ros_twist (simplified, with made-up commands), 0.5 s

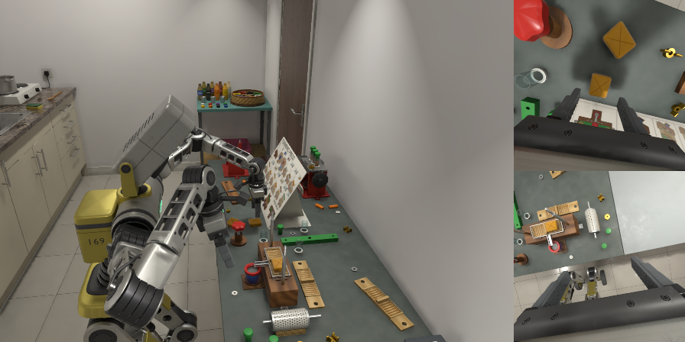R 295 -269 331, 29 0 -96, 0 -100 0, 110. L 471 308 74, 0 0 -100, -3 100 0, 66. Base. Camera 230 -1031 911, 16 89 -43, 99 -17 2

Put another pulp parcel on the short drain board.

right_twist: {linear: {x: 0.000, y: 0.000, z: 0.000}, angular: {x: 0.00, y: 0.00, z: 0.00}}
right_gripper: {position: 0.110}
left_twist: {linear: {x: -0.001, y: 0.001, z: -0.033}, angular: {x: 0.00, y: 0.01, z: 0.02}}
left_gripper: {position: 0.066}
cmd_vel: {linear: {x: 0.000, y: 0.000}, angular: {z: 0.000}}
